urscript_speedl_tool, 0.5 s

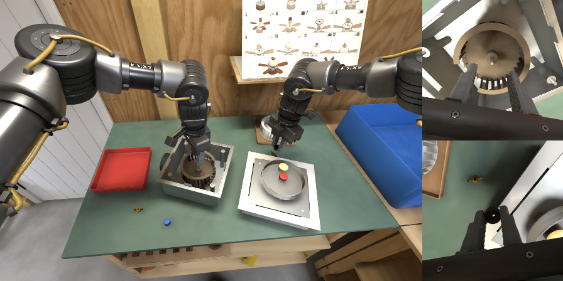R 249 539 474, 0 100 0, 49 0 -87, 22. L -48 514 407, 0 100 -1, -49 0 87, 45. Base. Head 0 47. Camera 649, 0 73 68, 100 0 0

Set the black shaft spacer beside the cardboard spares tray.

speedl(in_tool([0.178, 0.053, 0.114, 0.00, 0.00, 0.00]), a=5) # right
rq_move(255) # right
speedl(in_tool([0.000, 0.000, 0.000, 0.00, 0.00, 0.00]), a=5) # left
rq_move(152) # left
set_base([0.000, 0.000, 0.000])
set_head([0.00, 0.00])
